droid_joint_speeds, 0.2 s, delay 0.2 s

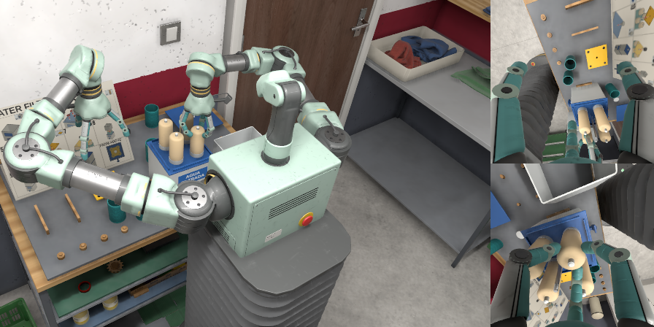R joints 96 20 -83 108 -123 120 96, 433 -40 1071, 0 0 -100, -66 75 0, 39, tips 0 -29 147, 24 10 146, -18 22 146. L joints 108 52 -83 105 -124 135 21, 450 283 1158, 0 0 -100, 97 26 0, 142, tips 0 82 147, 71 -41 147, -70 -41 147. Torso joints 406. Base. Camera -574 601 2065, 56 -47 -68, -56 -82 11

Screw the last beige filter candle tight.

[0.00, 0.00, 0.00, 0.00, 0.00, 0.00, 0.00, 0.69, 0.000, -0.020, 0.003, 0.026, 0.003, 0.004, -0.018, 0.018, 0.002, 0.01, -0.01, 0.00, -0.01, 0.00, 0.01, 0.00, 0.00, 0.000, -0.012, 0.000, -0.009, 0.006, 0.000, 0.012, 0.006, 0.000, 0.000, 0.000, 0.000, 0.00]
